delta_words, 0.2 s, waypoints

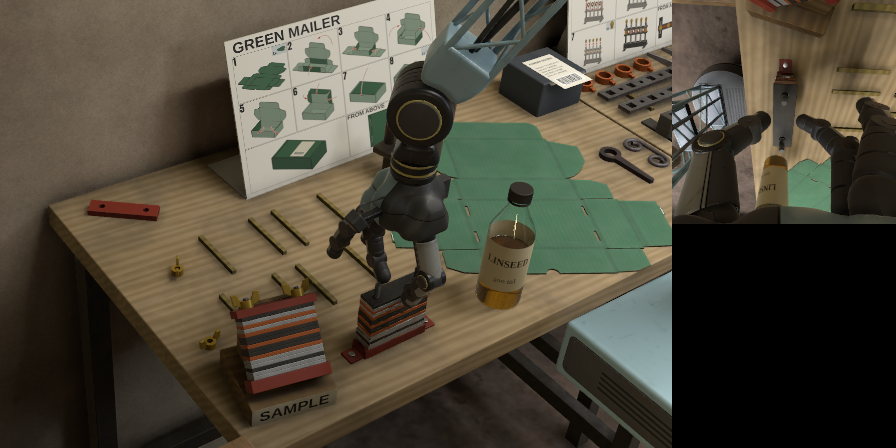R 159 920 1112, 0 100 -1, -59 1 81, 34, tips 0 -30 176, 30 101 173, 0 27 178, -30 101 173. Base. Camera 1030, 5 60 80, 100 -8 0

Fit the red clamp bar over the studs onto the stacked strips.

R left 2 up 27 away 1 open 16t500491500i500519487m500510500r500517489 B500500500
